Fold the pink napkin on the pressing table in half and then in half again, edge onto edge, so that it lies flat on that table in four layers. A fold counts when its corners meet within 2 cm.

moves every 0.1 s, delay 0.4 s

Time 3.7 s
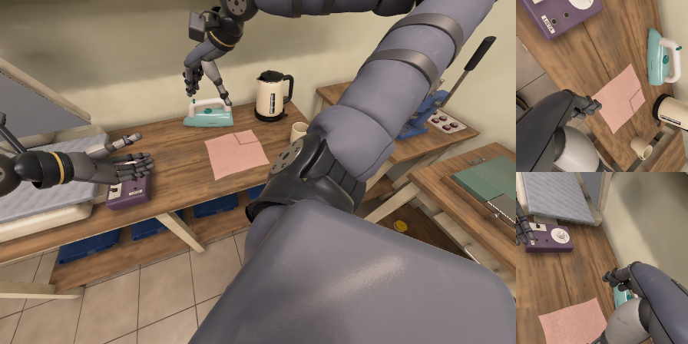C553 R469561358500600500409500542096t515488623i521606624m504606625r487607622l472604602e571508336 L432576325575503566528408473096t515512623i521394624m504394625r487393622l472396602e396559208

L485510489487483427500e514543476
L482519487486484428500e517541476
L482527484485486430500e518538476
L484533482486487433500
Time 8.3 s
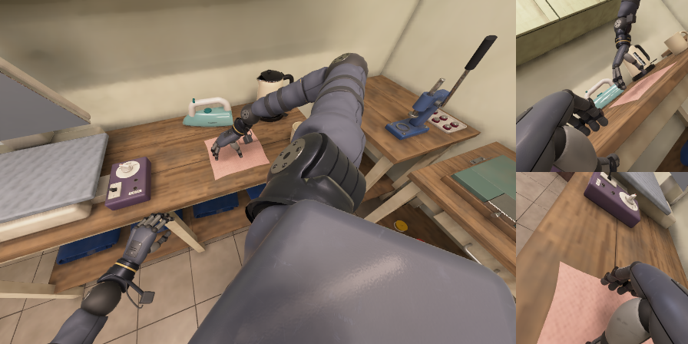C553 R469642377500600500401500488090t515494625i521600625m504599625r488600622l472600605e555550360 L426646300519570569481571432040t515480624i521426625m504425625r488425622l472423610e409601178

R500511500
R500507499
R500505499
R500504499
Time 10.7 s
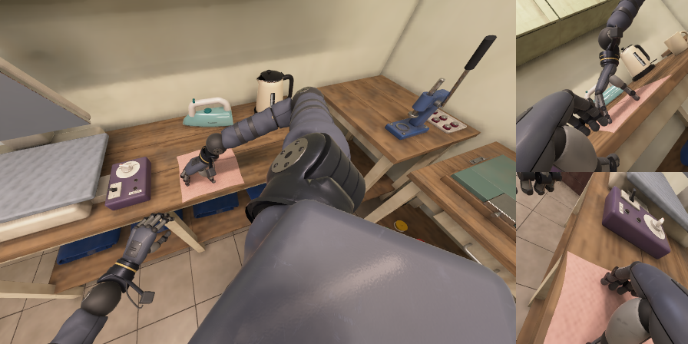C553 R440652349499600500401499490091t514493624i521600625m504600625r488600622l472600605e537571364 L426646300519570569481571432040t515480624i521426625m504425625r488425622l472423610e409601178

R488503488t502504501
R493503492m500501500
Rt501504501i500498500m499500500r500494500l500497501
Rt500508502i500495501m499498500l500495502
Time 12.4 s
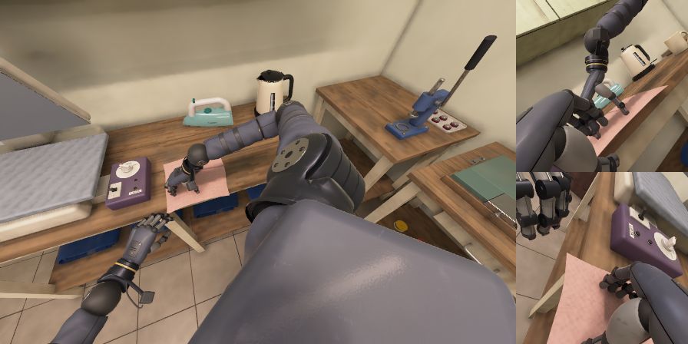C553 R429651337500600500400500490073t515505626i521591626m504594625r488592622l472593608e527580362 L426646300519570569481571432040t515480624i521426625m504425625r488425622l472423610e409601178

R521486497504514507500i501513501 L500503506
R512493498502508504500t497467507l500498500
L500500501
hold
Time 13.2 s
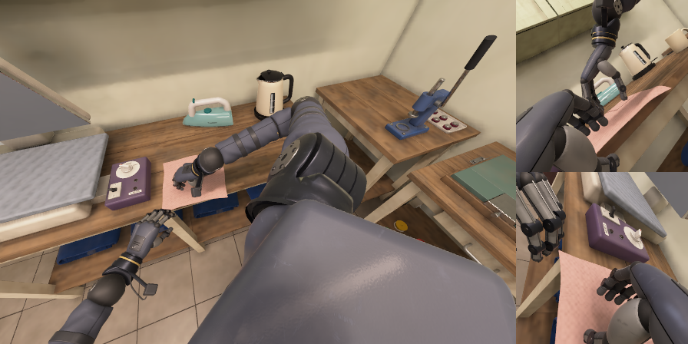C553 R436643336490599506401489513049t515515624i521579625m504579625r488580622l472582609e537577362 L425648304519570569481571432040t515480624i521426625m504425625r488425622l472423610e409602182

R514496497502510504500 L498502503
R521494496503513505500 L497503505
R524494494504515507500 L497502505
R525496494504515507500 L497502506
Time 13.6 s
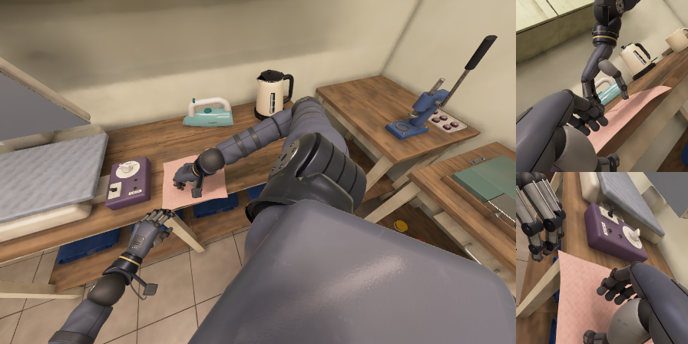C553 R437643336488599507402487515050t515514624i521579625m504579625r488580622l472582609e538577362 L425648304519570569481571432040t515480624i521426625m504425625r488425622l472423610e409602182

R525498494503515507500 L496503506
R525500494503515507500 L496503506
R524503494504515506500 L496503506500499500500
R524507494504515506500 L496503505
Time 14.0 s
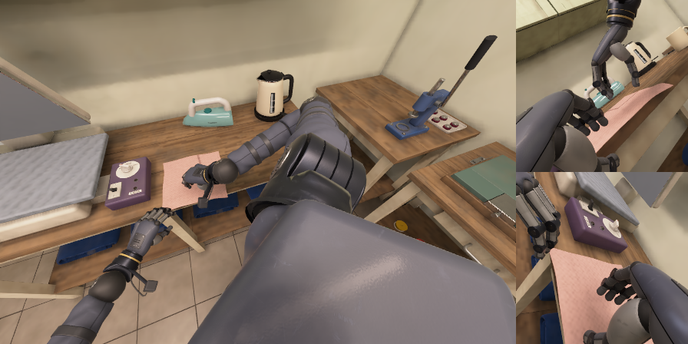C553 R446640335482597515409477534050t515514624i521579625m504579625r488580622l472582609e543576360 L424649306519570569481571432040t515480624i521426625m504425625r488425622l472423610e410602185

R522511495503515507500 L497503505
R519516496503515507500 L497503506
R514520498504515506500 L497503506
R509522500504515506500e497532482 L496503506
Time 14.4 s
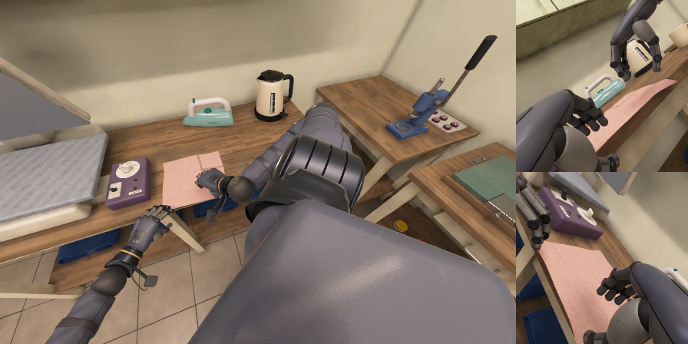C553 R457641333476594525422466552050t515514624i521579625m504579625r488580622l472582609e548579358 L422650309518570569482571432040t515480624i521426625m504425625r488425622l472423610e410603188

R505519501503513506500 L496502505
R501513501503511505500 L497502503499500500500
R499511504502507503500 L497504506
R496511511 L496508511
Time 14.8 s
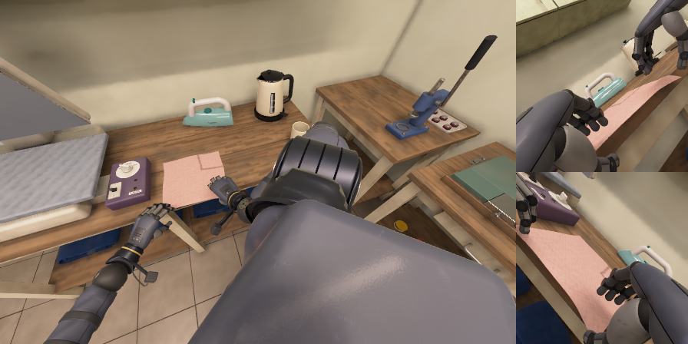C553 R465648332473590535440456567050t515514624i521579625m504579625r488580622l472582609e550591351 L421651311518570569482571432040t515480624i521426625m504425625r488425622l472423610e411603191

R494509517 L495508516
R493505519 L494506517
R494501516 L494502515
R496499511 L496499510
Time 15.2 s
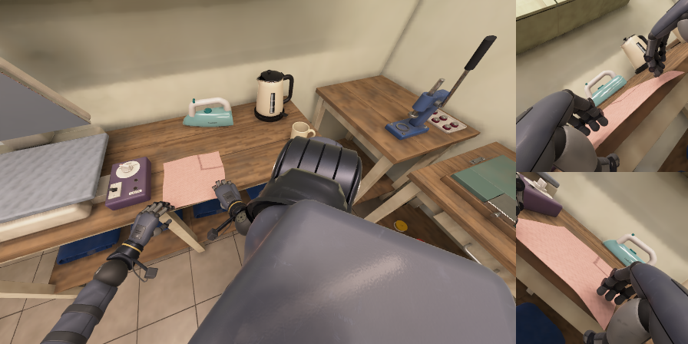C553 R465654334472586542453450572050t515514624i521579625m504579625r488580622l472582609e549600346 L419653314518571568482571432040t515480624i521426625m504425625r488425622l472423610e411603194

R498498506 L498498506
R499499502 L499499503
hold
hold
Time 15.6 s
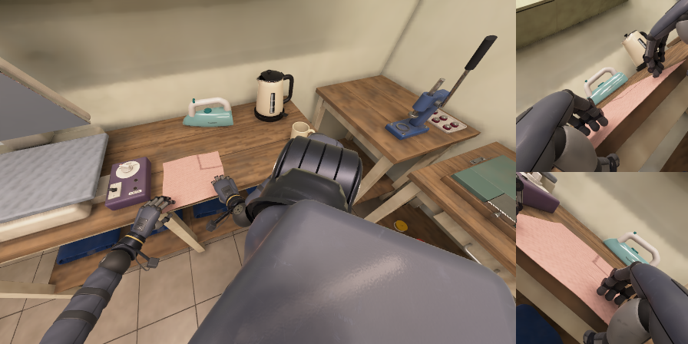C553 R462656341473587542452450572050t515514624i521579625m504579625r488580622l472582609e548598347 L417655321518571568482571431040t515481624i521426625m504425625r488425622l472423610e413603203

L500501499
L500504500
L499506501
L500506502
L500505500
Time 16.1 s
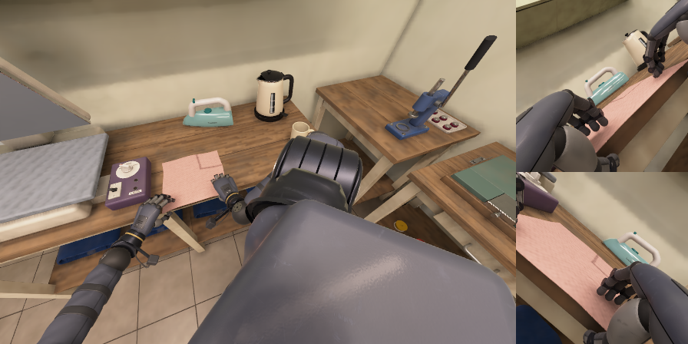C553 R462656342472587542452450572050t515514624i521579625m504579625r488580622l472582609e548597348 L416655322518571568482570431040t515481624i521426625m504425625r488425622l472423610e414602205

L501504498
L501503496
L502503495m500503500
L503502494i500503500
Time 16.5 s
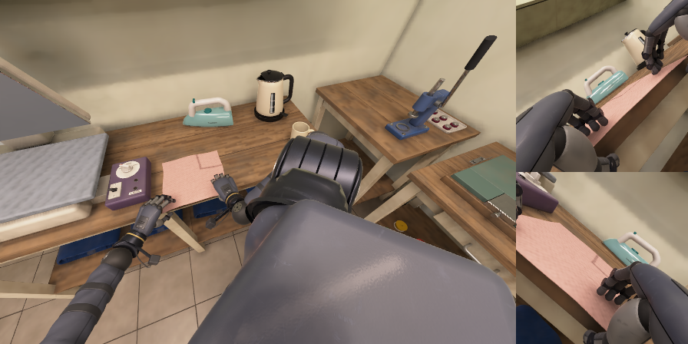C553 R462656342472587542452450572050t515514624i521579625m504579625r488580622l472582609e548597348 L416657322518571568482571432041t515481624i521425625m504425625r488425622l472423610e415603206

hold
L501502497i500504499m500504499
L500499498m500504499
L500496499m500505499
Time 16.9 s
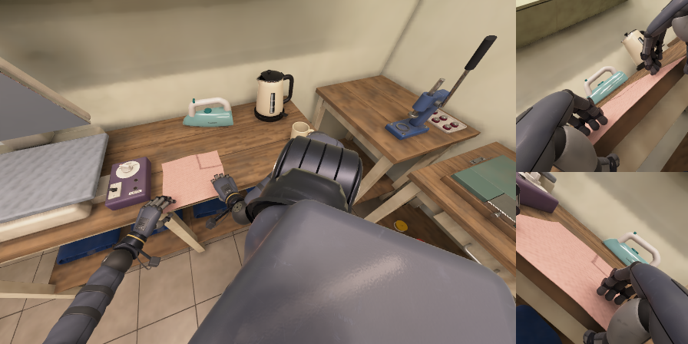C553 R462656342472587542452450572050t515514624i521579625m504579625r488580622l472582609e548597348 L417657321518571568482571432042t515481624i521424626m504423626r488425622l472423610e415604205

L499495502
L499495504i500500501m500499500
L498497504i500499500
L499499504
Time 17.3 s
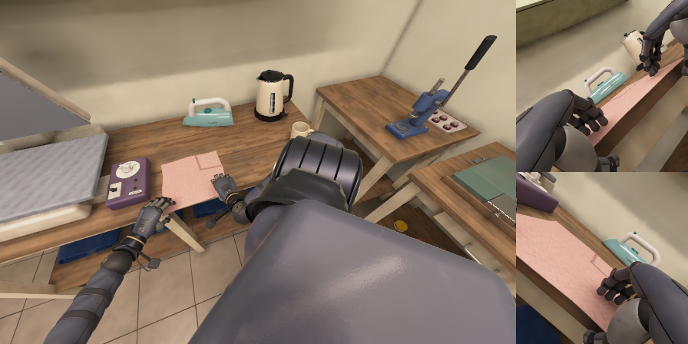C553 R462656342472587542452450572050t515514624i521579625m504579625r488580622l472582609e548597348 L417657320518571568482571432039t515481624i521426625m504426625r488425622l472423610e414604203

Li500499500
hold
hold
Re495498504
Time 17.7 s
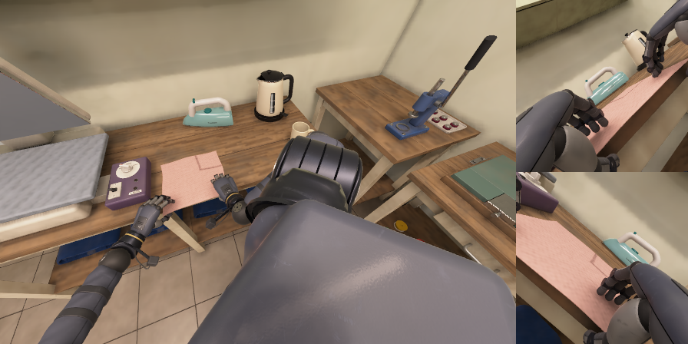C553 R462656342472587542452450572050t515514624i521579625m504579625r488580622l472582609e548597348 L416655321518571568482570431039t515481624i521427625m504427625r488425622l472423610e414603204

Re488494509
Re485491512
Re484490511
Re484491510
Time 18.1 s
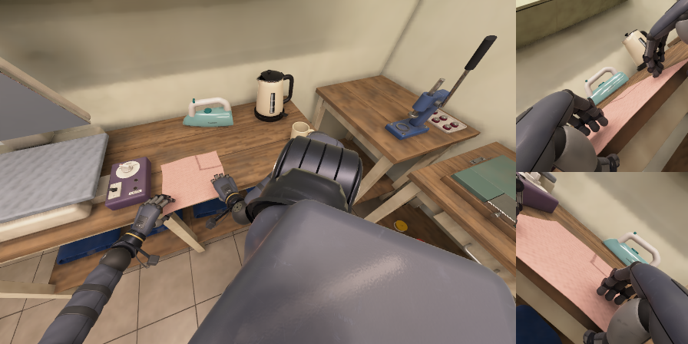C553 R462656342472587542452450572050t515514624i521579625m504579625r488580622l472582609e548597348 L416655322518571568482570431040t515481624i521426625m504426625r488425622l472423610e414602205

Re484491510
Re484491509 L500500500
Re484491508
Re484492507
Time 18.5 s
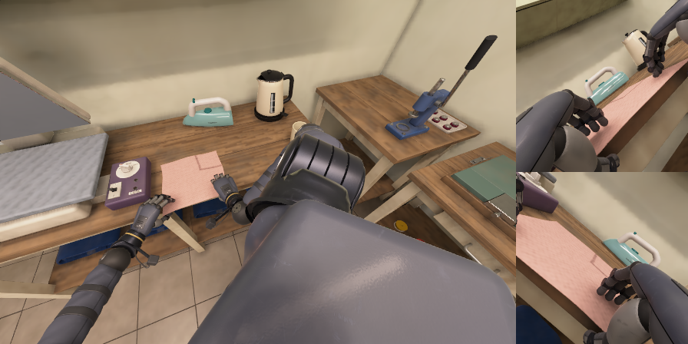C553 R462655342472586542452450572050t515514624i521579625m504579625r488580622l472582609e542594353 L416655322518571568482570431040t515481624i521426625m504426625r488425622l472423610e414603205

R500499500t500506500i500495500m500495500r500495500l500495500e487492506 L500499500t500495500i500505500m500504500r500505500l500504500
R503497500e494493504 L501497500
R505496499i500495500m500495500r500495500e501496502 L502495499i500505500m500504500r500505500l500504500
R504497499t500504500i500496500m500495500r500495500l500495500 L501496498t500496500i500505500m500504500r500505500l500504500
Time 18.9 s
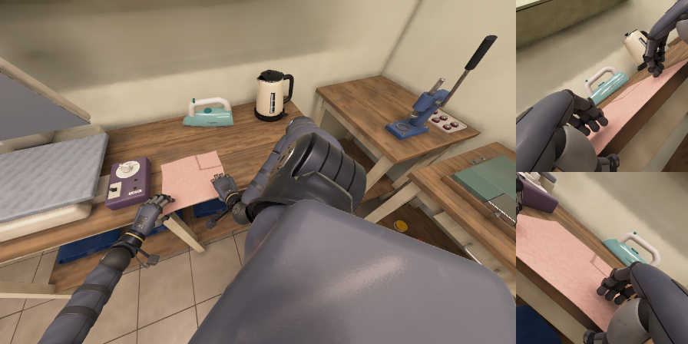C553 R462655342472586542452450572050t515514624i521579625m504579625r488580622l472582609e535590357 L416655322518571568482570431040t515481624i521426625m504426625r488425622l472423610e414602205

R502497499t500504500i500496500m500495500r500495500 L500497498i500505500m500504500r500505500l500504500
R501497498i500496500m500495500r500495500l500495500 L499498498t500497500i500505500m500504500r500505500l500505500
R501498498t500504500i500496500m500495500r500495500l500495500 L499498499t500496500i500505500m500504500r500505500l500505500
R501498498t500504500i500496500m500495500r500495500l500495500 L499498498i500505500m500504500r500505500l500506500
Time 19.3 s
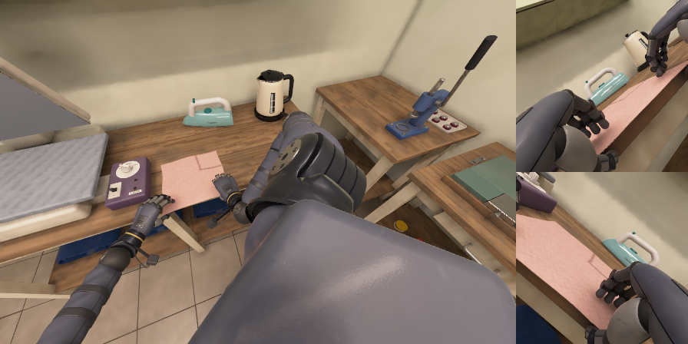C553 R463654342472587542452450572039t515520624i521574625m504574625r488575622l472577609e532587359 L417654322518571568482570431030t515476624i521431625m504430625r488431622l472427610e413602204

R502498498t500504500i500496500m500495500r500495500l500495500 Lt499496500i500505500m500504500r500505500l500506500
Rt500504500i500496500m500495500r500495500l500495500 L499499498t499496500i500505500m500504500r500505500l500506500
R501499498t500504500i500496500m500495500r500495500l500494500 Lt500496500i500505500m500504500r500505500l500506500
R501499498t500504500i500496500m500495500r500495500l501494500 L499499498t500496500i500506500m500504500r500505500l501506500
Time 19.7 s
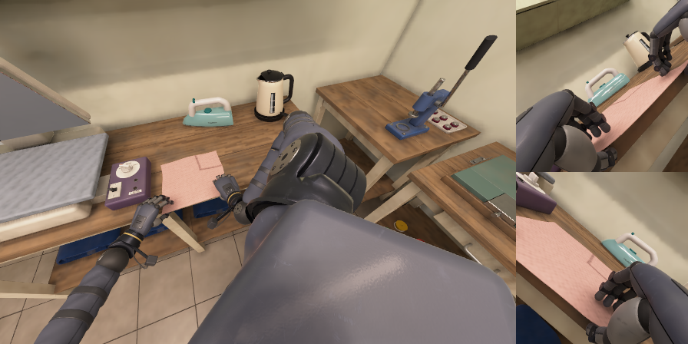C553 R464653341472587542452450572029t515524624i521569625m504568625r488569622l472570609e533586359 L417653321518571568482570431021t516472624i521438625m504436625r488437622l472433610e412602203

R501499498t500504500i500496500m500495500r500495500l501494500 Lt500496500i500506500m500504500r500505500l501506500
R502499498t500504500i500496500m500495500r500495500l500494500 L499498498t500496500i500506499m500505500r500506500l500506500
R502499497t500505500i500495500m500495500r500495500l500495500 Lt500495500i500506499m500505500r500506500l500506499
R501499498t500505500i500495500m500495500r500495500l500494500 Lt500495500i500505499m500505500r500506500l500505499
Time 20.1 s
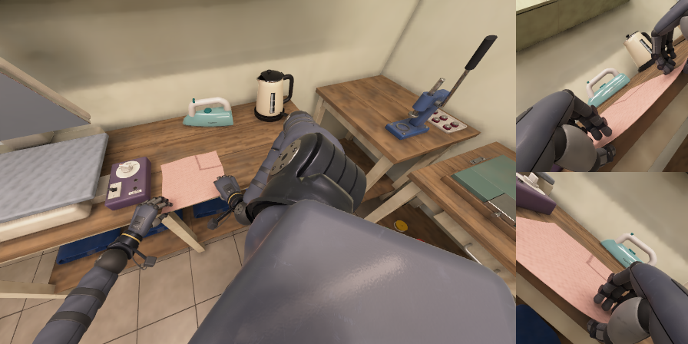C553 R464653340472587542452450572019t515529624i521564625m504561625r488562622l472564609e533587359 L416652320518571568482570431010t515467624i521444626m504440625r488443622l472441610e412601202

R501499498t500505500i500495500m500495500r500495500l500494500 Lt500495500m500505500
R501499498t500505500i500495500m500495500r500495500l500494500 Lt500493500m500505500
R501499498t500505500i500495500m500495500r500495500l500495500 Lt500492499m500505500
Rt500506500i500494500m500494500r500495500 Lt500491499
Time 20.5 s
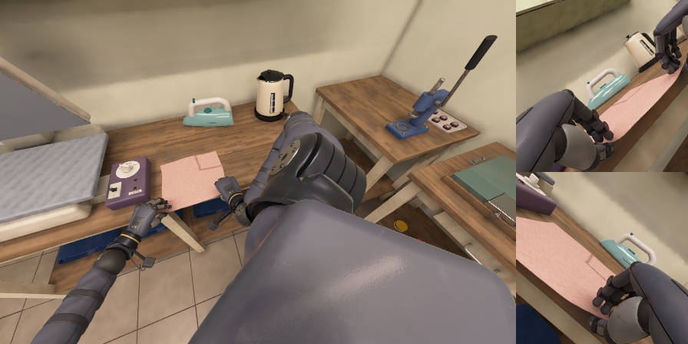C553 R465652339472587542452450572008t515534624i521559625m504555625r488556622l472557609e533587358 L416652320518571568482570431001t515463625i521449626m504446625r487450622l472449609e411601201

R501499500t500508499i500493499m500495499 L500499500t501491497i499505498m500502499
R501496501t500508498i499495498m500496498 L500496500500499500500t502482493i499510496m501504497
R500492503t501517494i499490496m500493496 L501490501500498500500t503475489i498514494m501507496
R500483508500497500500t502525491i498487495m501491495 L503482502500497500500t503475489i498515494
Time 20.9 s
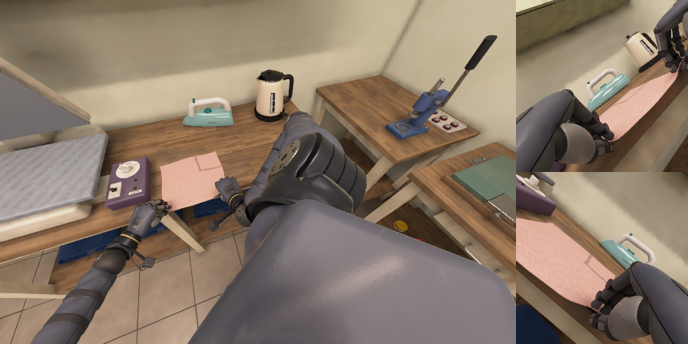C553 R465652339472586542452450572002t515536625i521555626m504551627r488550622l472550610e533587358 L416652320518571568482571431000t514461626i521450626m504451626r488453622l472451609e411601202

R501475516500494500500t503528489i499487495m501490495 L506475505500494500500
R502469527500489500500 L511469510500490500500t503477490
R502466536500486500500 L514466512500486500500
R502465538500485500500 L515465513501485500500
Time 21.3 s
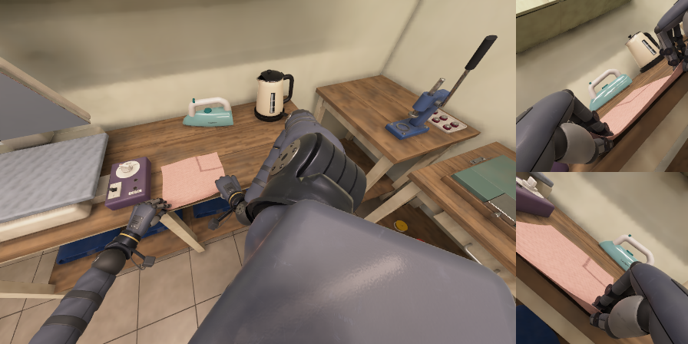C553 R466649339472587542452450572000t514537626i521550625m503551627r488547622l472549610e534585359 L416649320517571568483570431000t515458625i520450626m504451625r488453622l472451609e411601200

R500465537500485500500 L515466513501485500500
R498464537500484500500 L515466514500485500500
R496464538500484500500 L515465515500484501500
R495464537499484501500 L515465515500484501500
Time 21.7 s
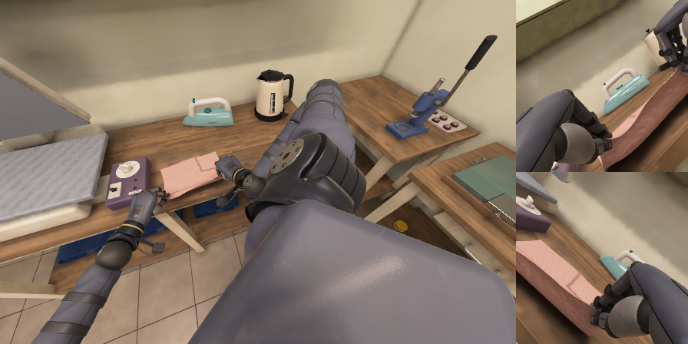C553 R466635352466587537440450563000t515538625i523549625m503552628r488547622l472549610e547565362 L421635325505571570495570429000t514458625i519449626m504452625r488453622l472451609e411602196

R494465536499484501500 L515466515500484500500e532514528
R493465533500485500500 L515466514500484500500e522503531
R493465530500486500500 L514466514500485500500e511493533
R493465527500486500500 L512465513500486500500e502484534
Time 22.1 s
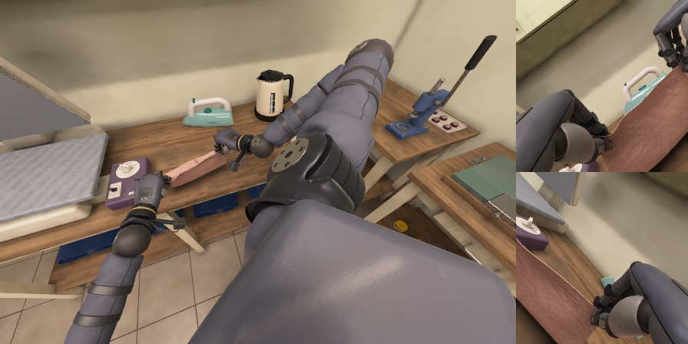C553 R464619368458587527427450547000t514538625i523548625m503552628r488547622l472549610e563542356 L427619331489571570511571430000t514458625i519449626m504453625r488453622l472451609e423613201

R493467523500488500500 L511467511500488500500e497479532
R494472516500491500500e503516500 L509471508500491501500e495478527
R495477510500494500500e499506502 L506478506500493501500e494480521
R496483506500496500500e498503502 L503485503500496500500e494484514
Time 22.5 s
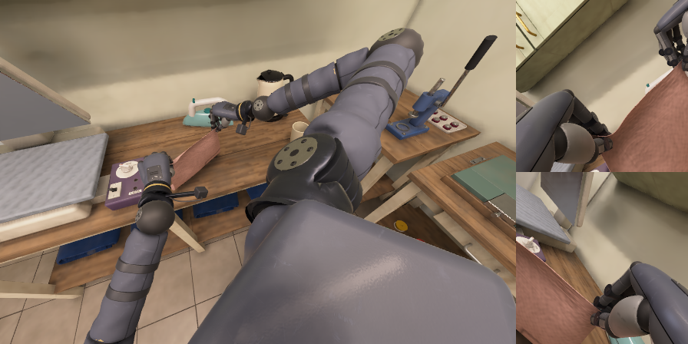C553 R461604382453587517418450529000t514538625i523548625m503552628r488547622l472549610e570536350 L432604337474571565527571435000t515458625i519449626m504454624r488453622l472451609e432615214

R497490503 L501491501499498500500e495490507
L501496500e497495503
R500499500 L501499500500500500500
hold
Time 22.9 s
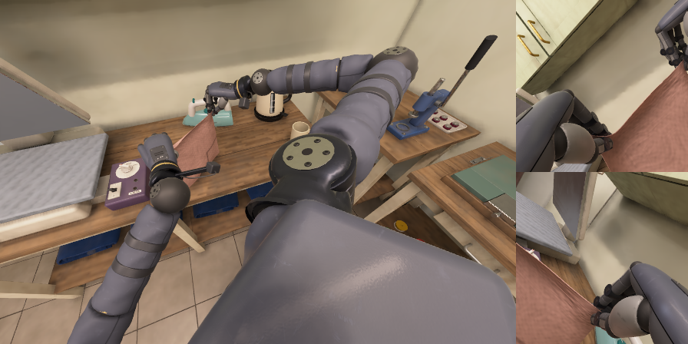C553 R458593389452587511415451519000t513538625i523548625m503552628r488547622l472549610e573543349 L435592341465570562535571439000t515458625i519449626m504454624r488453622l472451609e430606226

hold
R500500499
hold
hold
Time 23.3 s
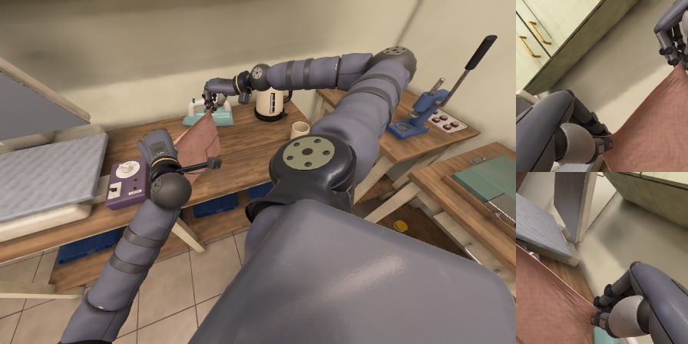C553 R458591389452587510415450518000t513538625i523548625m503552628r488547622l472549610e572543349 L436591341464571561536571439000t515458625i519449626m504454624r488453622l472451609e429603228

hold
hold
hold
hold
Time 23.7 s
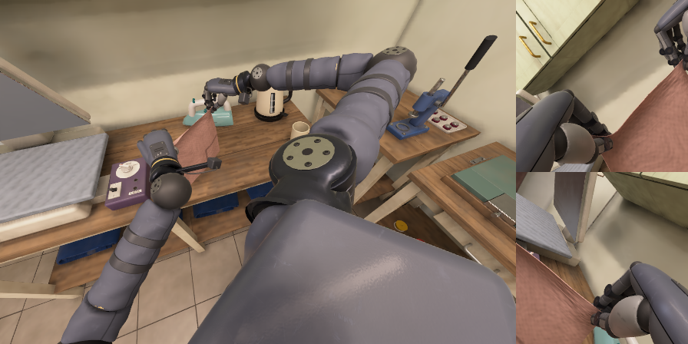C553 R458591389452587510415450518000t513538625i523548625m503552628r488547622l472549610e572543349 L436591341464571561536571439000t515458625i519449626m504454624r488453622l472451609e429603228

hold
hold
hold
hold
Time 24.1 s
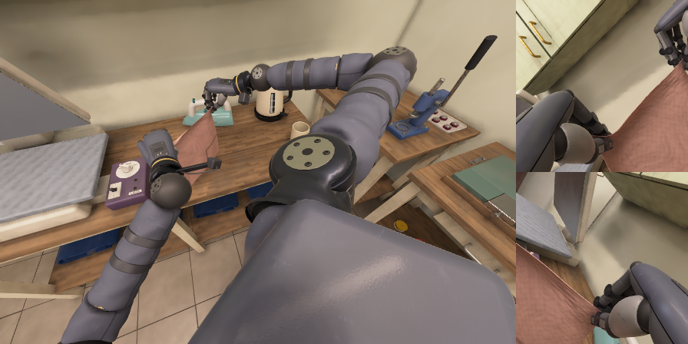C553 R458591389452587510415450518000t513538625i523548625m503552628r488547622l472549610e572543349 L436591341464571561536571439000t515458625i519449626m504454624r488453622l472451609e429603228

hold
hold
hold
hold
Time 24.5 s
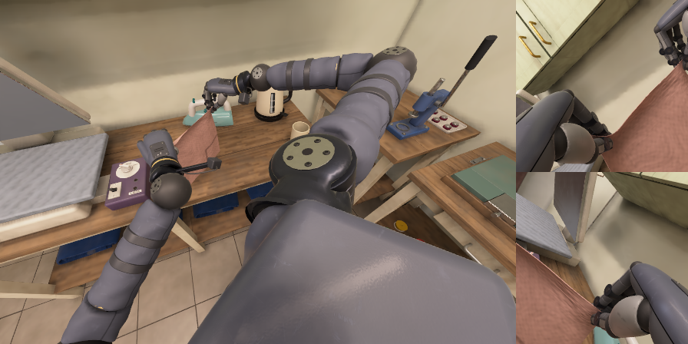C553 R458591389452587510415450518000t513538625i523548625m503552628r488547622l472549610e572543349 L436591341464571561536571439000t515458625i519449626m504454624r488453622l472451609e429603228

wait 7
R497504501 L497504501499500499500e496497500
R493509503 L493508503498500498500e492492500
R486512507 L485512506497500498500e485485500
R479514510 L478514510497500499500e479477501
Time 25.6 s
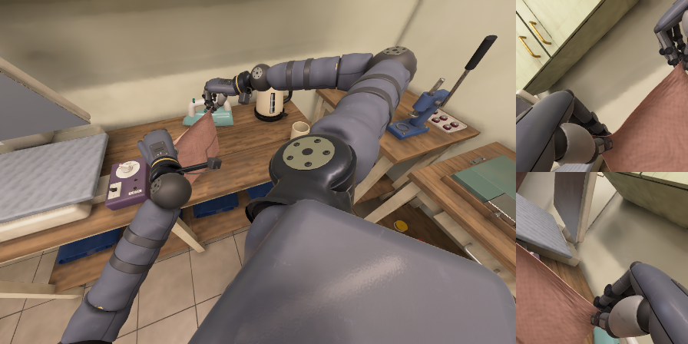C553 R458591389452587510415450518000t513538625i523548625m503552628r488547622l472549610e572543349 L436591341464571561536571439000t515458625i519449626m504454624r488453622l472451609e429603228

R472517513 L471516513497500499500e476470502
R467518515 L467517515497500498500e477465504
R464519517 L463519516e482467505
R464520517 L462520517498500499500e492479506
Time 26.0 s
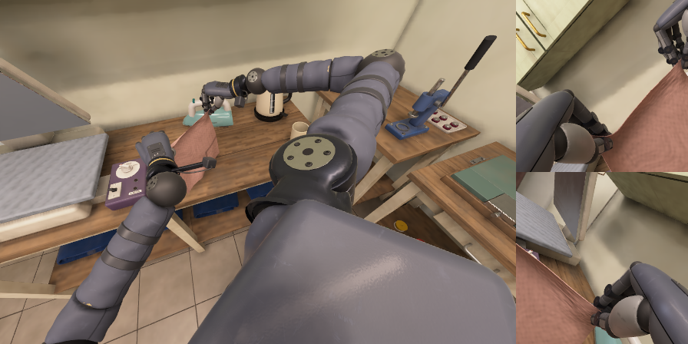C553 R453595391451587510415450518000t513538625i523548625m503552628r488547622l472549610e569545352 L431595343466574559537568436000t515458625i519449626m504454624r488453622l472451609e425600228

R466522516 L465521516497500498500e501492507
R469523515 L469523515497500498500e506497509
R472525513 L472524513497500499500
R476526512 L476526511497500499500
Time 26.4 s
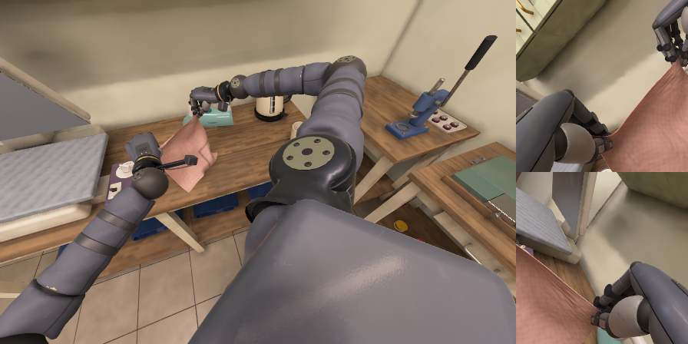C553 R438603398452587510415451518000t513538625i523548625m503552628r488547622l472549610e555551360 L416603350467576556538565434000t515458625i519449626m504454624r488453622l472451609e416586229

R482525509 L482526508498500498500
R488522506 L488523505498500498500
R494513503 L495514502
hold
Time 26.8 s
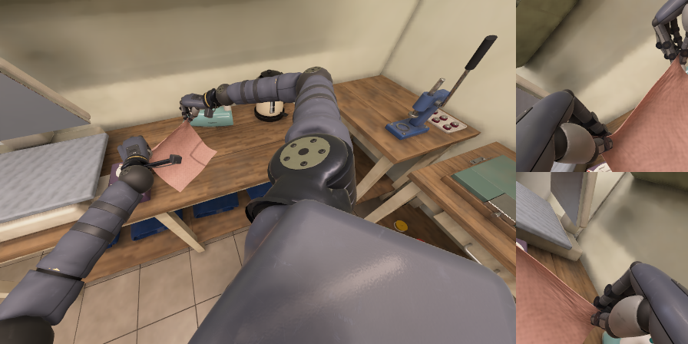C553 R425614404452587510415451518000t513538625i523548625m503552628r488547622l472549610e539559365 L402614356469579552540561431000t515458625i519449626m504454624r488453622l472451609e418583233

hold
L501500499
hold
hold
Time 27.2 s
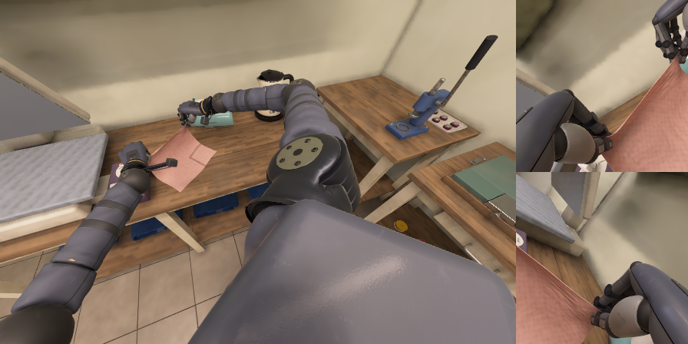C553 R420622407452587510415451518000t513538625i523548625m503552628r488547622l472549610e531567365 L398622358471581550541558430000t515457625i519449626m504454624r488453622l472451609e422584236

R502506499 L501506499499500500500
R504513497 L503513497
R509520494 L508520494499501500500
R516524490500501500500 L513525491e503513493
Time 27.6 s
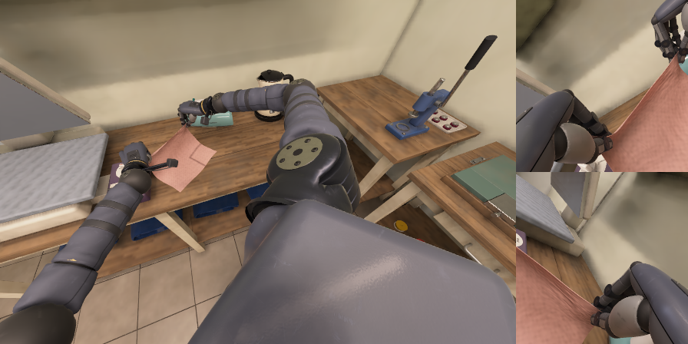C553 R420622407452587510415450518000t513538625i523548625m503552628r488547622l472549610e531567365 L398622358471581551541558430000t515457625i519449626m504454624r488453622l472451609e422585237

R522528487 L519528489499501500500
R526530485500501501500 L523530487499501499500
R527529484 L524530486499501499500
R527527484500501500500 L523526486499501500500
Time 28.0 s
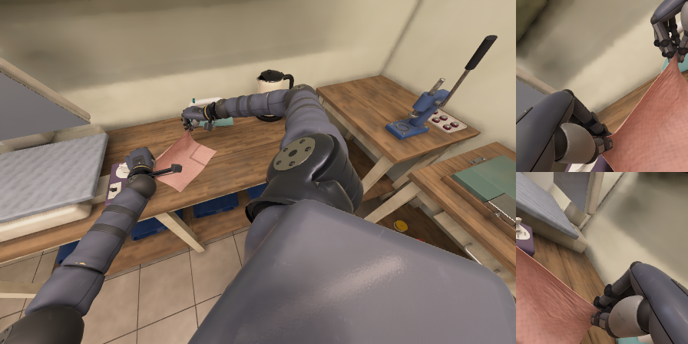C553 R423629405452587510415451519000t513538625i523548625m503552628r488547622l472549610e533570364 L401629356472582550541557429000t515457625i519449626m504454624r488453622l472451609e423588236

R524522486 L520521488499501500500
R520517489500501500500 L516517490499501499500
R513512492500501500500 L512512493499501499500
R509508495 L507507495e498501498
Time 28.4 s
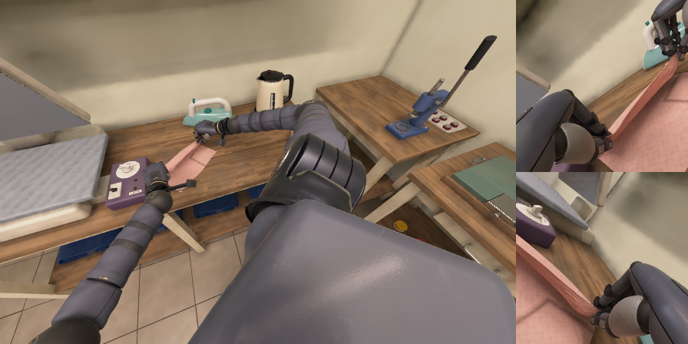C553 R434642398451587511416450520000t513538625i523548625m503552628r488547622l472549610e542578360 L410642351473583549540556428000t515457625i519449626m504454624r488453622l472451609e426597232

R504504498 L503503498e497499500
L500501499499500500500e499499500
hold
hold
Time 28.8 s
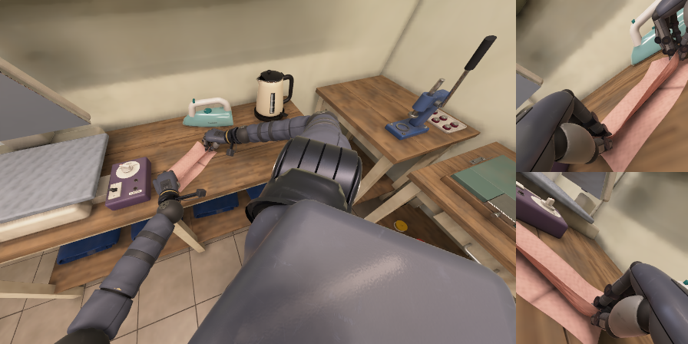C553 R442648394451587512416450521000t513538625i523548625m503552628r488547622l472549610e550584355 L417649347474584549540555426000t515457625i519449626m504454624r488453622l472451609e428602228

R501499500i497490496l500501500 L500499500t503478491r500499500l500500501
R501498500t503513495i498501500m501501498r498510502l497509502 L500498500t502490496i501507498m500494501r499491501l497492502
R501497499t502487500i499523503m500518500r498525502l497527503 L501498499t500515500i501485501m499477502r498475502l497476503
R502497498t502468499i501535501m501534499r498539500l500538499 L502498498t500532501i501472501m500464503r500470501l500468500
R505497497t501464500i499536500m501530499r500530499l502528498 L505497497t501534500i501468499m500472500r500472499l502474499
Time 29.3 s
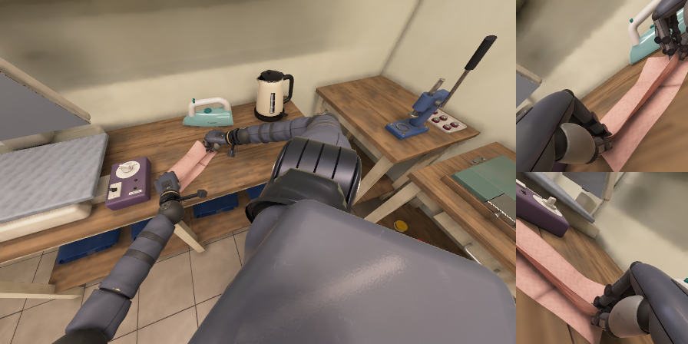C553 R443649394451587512416450521000t513538625i523548625m503552628r488547622l472549610e551585354 L418649347474584548539554426000t515457625i519449626m504454624r488453622l472451609e428602228

R508496496t500476499i499522497m501517498r502517498 L508496496t500522499i501479498r502485498
R511496494t500487499i499511498m500509499r502507498l502508497 L511496494t500513498m500494498r501492498l502493498
R512496492500501499500t500491499i500504499l501506498 L513495492500501500500t500509499
R508488490499504497500t500494499 L512490489501503500500
